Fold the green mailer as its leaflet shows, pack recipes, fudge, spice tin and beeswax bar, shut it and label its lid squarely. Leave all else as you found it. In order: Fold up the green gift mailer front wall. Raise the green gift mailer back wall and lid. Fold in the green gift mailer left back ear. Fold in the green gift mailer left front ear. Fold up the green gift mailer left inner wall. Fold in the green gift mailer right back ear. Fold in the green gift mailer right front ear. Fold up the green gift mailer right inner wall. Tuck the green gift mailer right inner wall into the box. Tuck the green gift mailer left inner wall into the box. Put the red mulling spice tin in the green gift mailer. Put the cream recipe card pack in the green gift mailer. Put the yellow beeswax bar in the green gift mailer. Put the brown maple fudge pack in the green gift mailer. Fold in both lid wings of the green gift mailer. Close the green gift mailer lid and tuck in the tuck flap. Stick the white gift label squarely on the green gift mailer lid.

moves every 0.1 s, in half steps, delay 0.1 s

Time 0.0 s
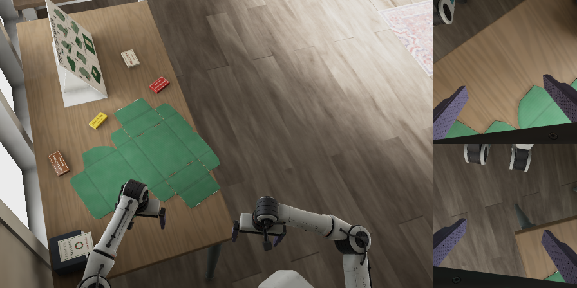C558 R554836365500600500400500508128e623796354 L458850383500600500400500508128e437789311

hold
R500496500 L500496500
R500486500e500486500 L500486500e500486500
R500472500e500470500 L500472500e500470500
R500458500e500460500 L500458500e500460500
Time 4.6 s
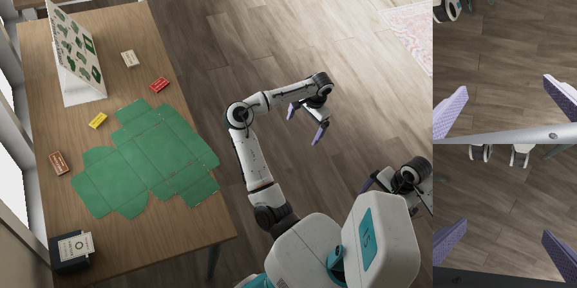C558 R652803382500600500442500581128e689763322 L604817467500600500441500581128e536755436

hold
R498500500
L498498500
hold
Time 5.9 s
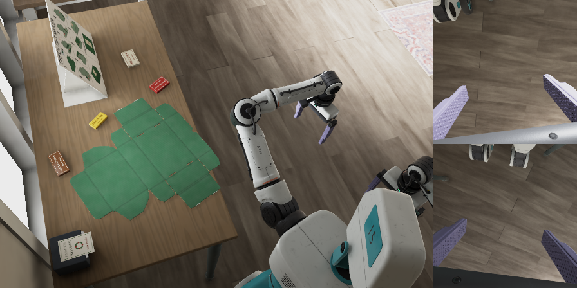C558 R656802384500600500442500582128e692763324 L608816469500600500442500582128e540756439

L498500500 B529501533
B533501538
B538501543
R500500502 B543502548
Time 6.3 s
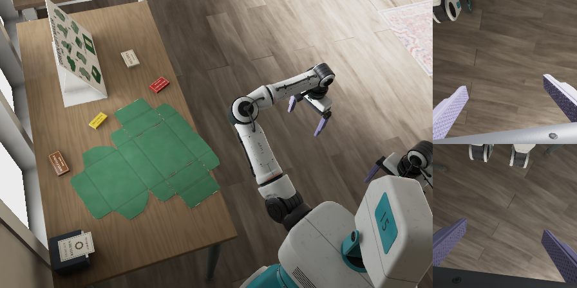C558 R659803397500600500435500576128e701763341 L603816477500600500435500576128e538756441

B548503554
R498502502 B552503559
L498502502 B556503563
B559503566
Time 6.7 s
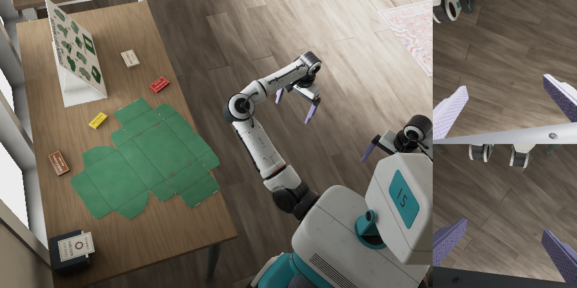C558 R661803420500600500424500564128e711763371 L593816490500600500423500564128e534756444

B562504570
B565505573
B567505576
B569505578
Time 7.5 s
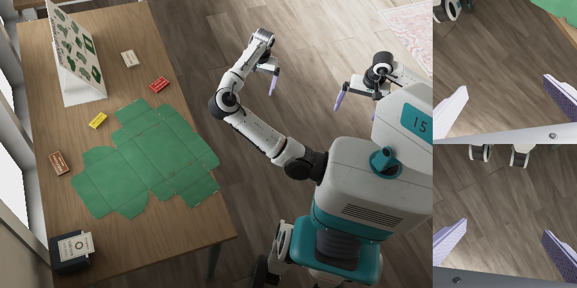C558 R647803483500600500403500524128e713763461 L555816516500600500403500524128e522756448

B574506584
B574505583
B573505582
B571505581
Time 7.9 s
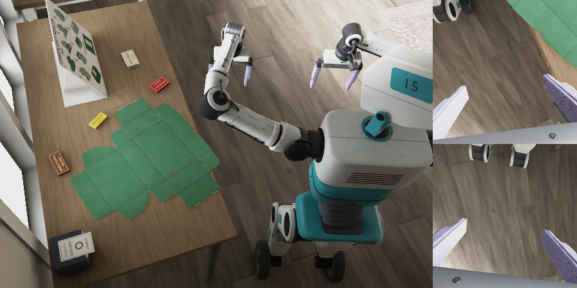C558 R627803513500600500400500499128e696763509 L529817522500600500400500499128e515756448

B570506579
B568505577
B566505575
L500500500 B563504572
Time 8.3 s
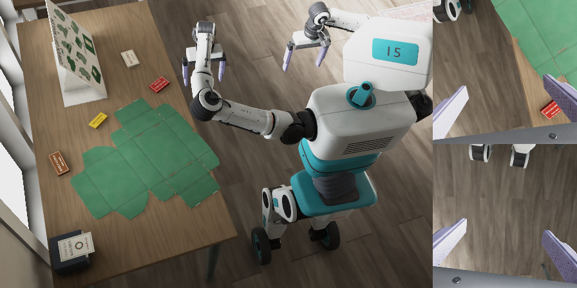C558 R601803536500600500403500475128e670763549 L505817521500600500403500475128e509756446

L500500500 B560504568
B557503564
B553503560
B549502555
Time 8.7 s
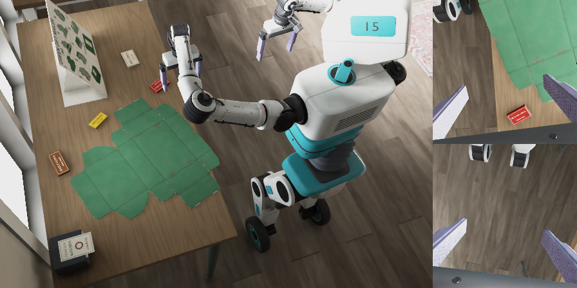C558 R575803551500600500411500455128e640763577 L484817516500600500411500455128e503756444

B545502550
B540502546
L500500500 B535501541
L500500500 B531501535
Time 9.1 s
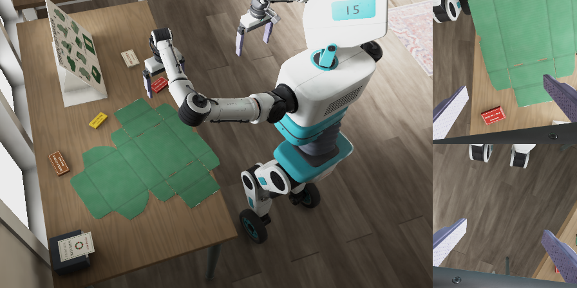C558 R554803558500600500419500442128e614763594 L469817510500600500419500442128e500756441

R502498500 B526500528
B520500522
B515500517
R502500500 L502498502 B509500511
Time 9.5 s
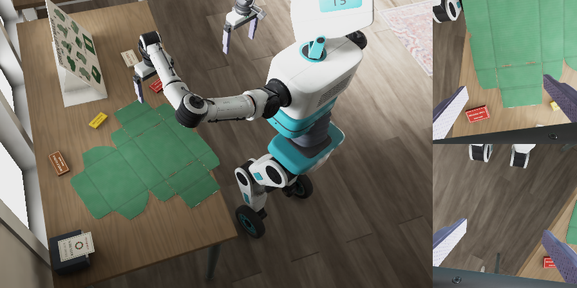C558 R542803561500600500424500435128e598763602 L461817505500600500424500435128e498756440

B504500505
hold
R502498500
hold
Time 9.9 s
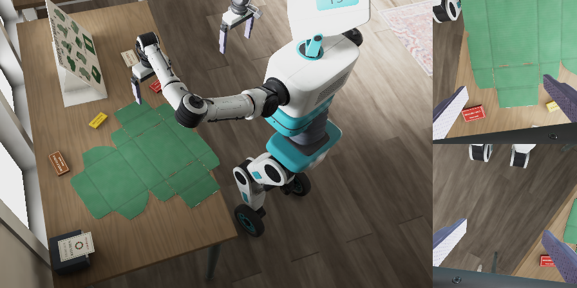C558 R539803561500600500426500433128e594763604 L460817504500600500426500433128e498755439

hold
hold
B500500504
B500500511
B500500520
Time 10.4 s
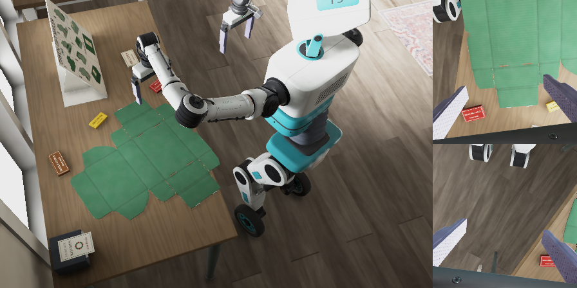C558 R539803561500600500426500433128e594763604 L460817504500600500426500433128e498755439

L500500498 B500500528
B500500536
R500500498 L500500498 B500500544
B500500552
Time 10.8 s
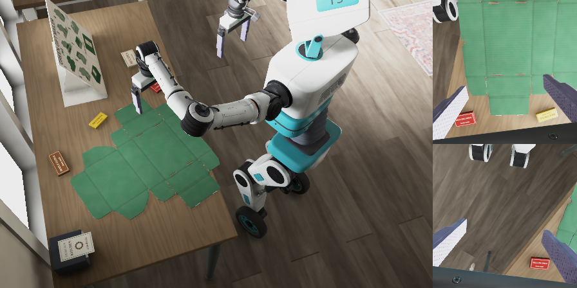C558 R535803555500600500431500427128e586763602 L461816491500600500432500427128e504755430

B500500558
R500500498 L500500498 B500500564
B500500569
B500500573
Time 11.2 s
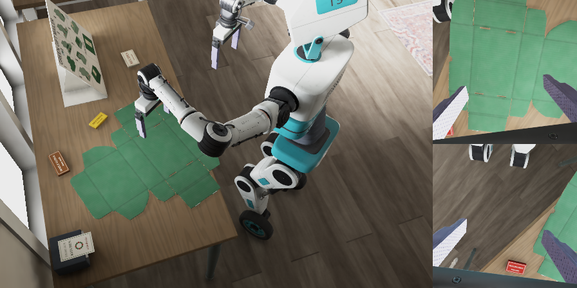C558 R527803540500600500445500417128e570763596 L465817465500600500445500416128e519756412

B500500576
L502500500 B500500579
B500500581
B500500582
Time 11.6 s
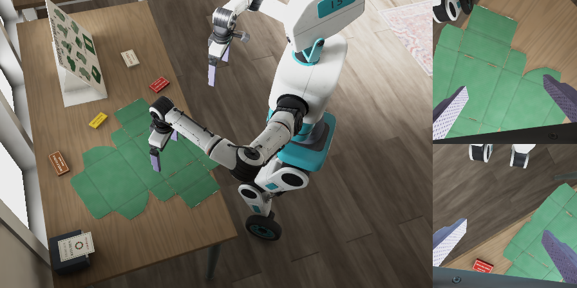C558 R521803520500600500465500406128e550763583 L479817432500600500466500406128e543756392

B500500582
B500500581
B500500579
B500500576
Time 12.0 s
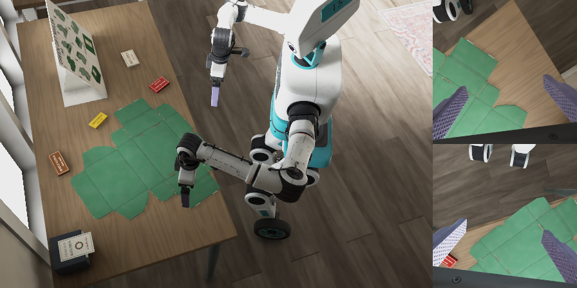C558 R521803496500600500490500401128e533763565 L501817401500600500490500401128e573756378

L500500500 B500500572
B500500568
B500500563
B500500557
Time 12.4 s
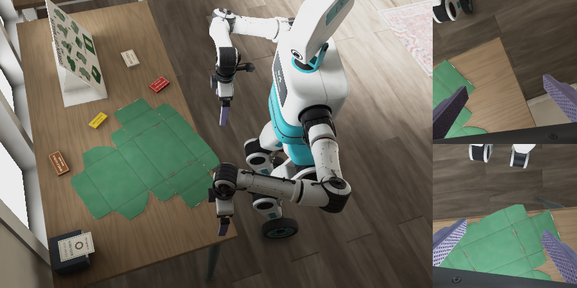C558 R525803476500600500512500401128e522763546 L527817378500600500512500401128e602756372

B500500549
L498500500 B500500542
B500500535
R498500500 B500500527
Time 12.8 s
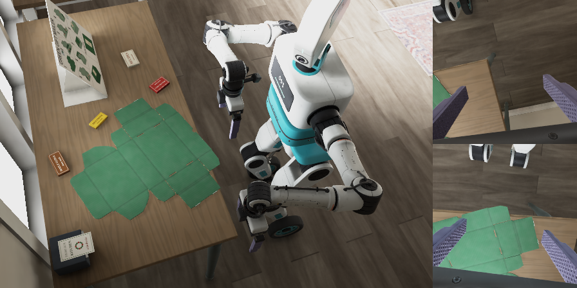C558 R531803463500600500527500404128e517763531 L547817367500600500527500404128e622756372

L498500502 B500500518
R498500502 B500500510
hold
hold
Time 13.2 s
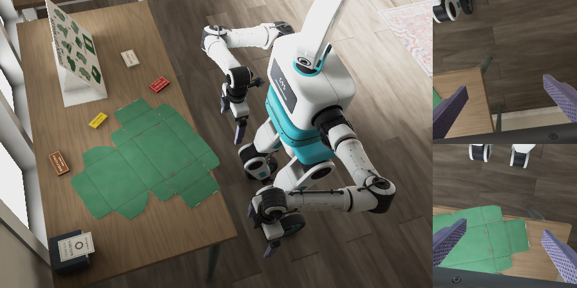C558 R533803458500600500533500406128e515763525 L556817363500600500533500406128e630756373

hold
hold
hold
R502500500
R506502495498502496500
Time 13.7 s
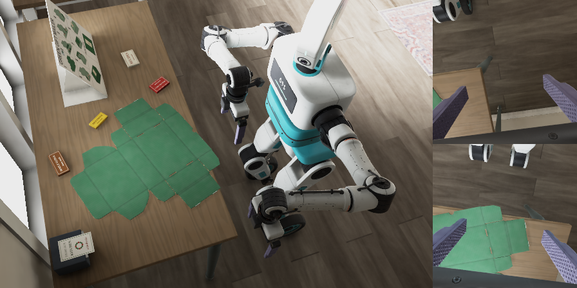C558 R533803458500600500533500406128e515763526 L556817363500600500533500406128e630755373

R511504491495502493500
R517506488491502489500e493502513
R524506483488504485500e493500513
R530504478488508481500e493504513
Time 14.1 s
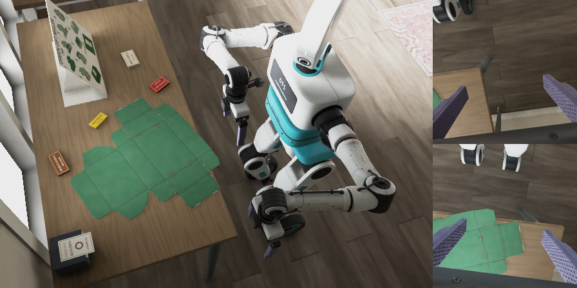C558 R536804456506600495531493405128e514764527 L556817363500600500533500406128e630755373

R537504476485508478500e492506515
R541500473483510474500e488508521
R547494470480514468500e487510524
R553488468480516464500e487512526
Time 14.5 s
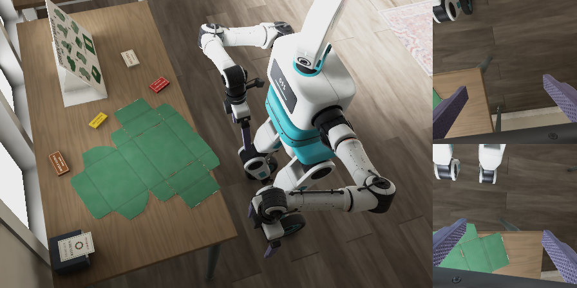C558 R544804450523596483522478405128e512765530 L556816363500600500533500406128e630755373

R554480466479518460500e487514526
R554470464481522456500e486518532
R552460462480524450500e486516534
R548450462482526446500e486516538
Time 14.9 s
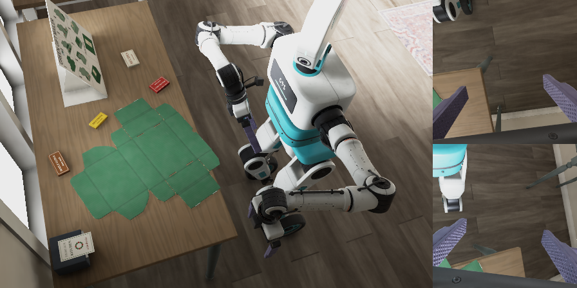C558 R556799443546581464497461408128e510768536 L556817363500600500533500406128e630755373

R538438463481530442500e486518540
R526428463483534438500e487522542
R510420463486538433500e488522540
R492416465488540431500e489524544
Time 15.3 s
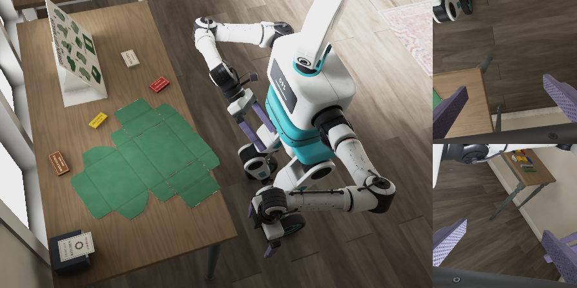C558 R564785434564550442458459419128e507771544 L556817363500600500533500406128e630756373

R470416467490542427500e491522543
R446418470491544425500e493522543
R422428473495546424500e495524543
R399442479497548422500e495528547
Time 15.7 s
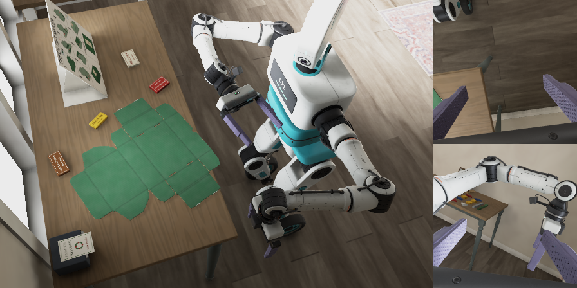C558 R555767428558511419420490441128e505775553 L556817363500600500533500406128e630755373

R380458488499550422500e497528547
R363480500501552421500e500526548
R352504511501554423500e502524550
R346528524503554425500e504522550
